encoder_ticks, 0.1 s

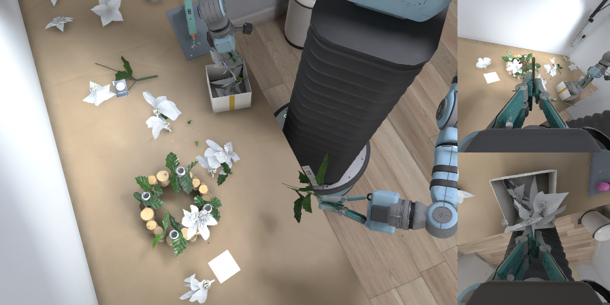R joints -45 82 121 75 -54 92, 170 -349 179, -11 24 -97, -90 -44 -1, 2. L joints 54 5 36 71 -88 -60, 552 41 329, 10 -92 -38, -85 -27 45, 2. Torso joints 477. Camera 869 -63 1230, -35 -16 -92, -39 92 -1
1532,2983,3427,2904,1437,3091,2,2658,2101,2458,2853,1048,1363,2,477

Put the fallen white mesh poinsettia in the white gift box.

1635,2802,3374,2838,1280,3005,0,2655,2101,2465,2853,1047,1366,0,476
